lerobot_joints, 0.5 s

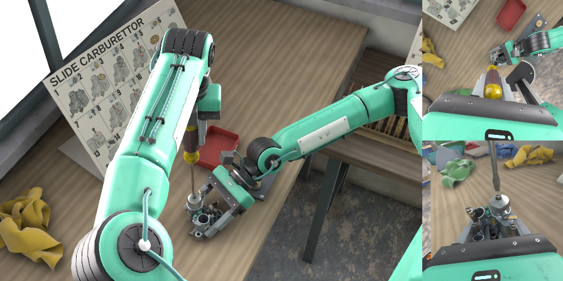R joints 73 52 -92 113 -80 21 -28, 561 -60 20, 26 85 -47, 96 -30 -1, 75. L joints 123 4 -103 73 124 -92 12, 579 -65 287, -1 3 -100, -81 -59 -1, 31. Torso joints 504. Base. Camera 139 433 1053, 40 -51 -76, -79 -61 -1
{"right_j1.pos": 72.8, "right_j2.pos": 51.6, "right_j3.pos": -91.6, "right_j4.pos": 113.3, "right_j5.pos": -80.4, "right_j6.pos": 20.5, "right_j7.pos": -28.4, "right_grip.pos": 68, "left_j1.pos": 123.1, "left_j2.pos": 4.4, "left_j3.pos": -102.7, "left_j4.pos": 73.3, "left_j5.pos": 123.9, "left_j6.pos": -92.4, "left_j7.pos": 11.7, "left_grip.pos": 28, "t1.pos": 504.2, "forward.pos": 0.0, "left.pos": 0.0, "turn_left.pos": 0.0}

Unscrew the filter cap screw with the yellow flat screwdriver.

{"right_j1.pos": 73.0, "right_j2.pos": 51.7, "right_j3.pos": -91.6, "right_j4.pos": 113.4, "right_j5.pos": -80.7, "right_j6.pos": 20.5, "right_j7.pos": -28.2, "right_grip.pos": 59, "left_j1.pos": 118.4, "left_j2.pos": 5.5, "left_j3.pos": -95.0, "left_j4.pos": 74.0, "left_j5.pos": 116.6, "left_j6.pos": -96.6, "left_j7.pos": -44.2, "left_grip.pos": 0, "t1.pos": 503.1, "forward.pos": -0.1, "left.pos": 0.2, "turn_left.pos": 0.0}
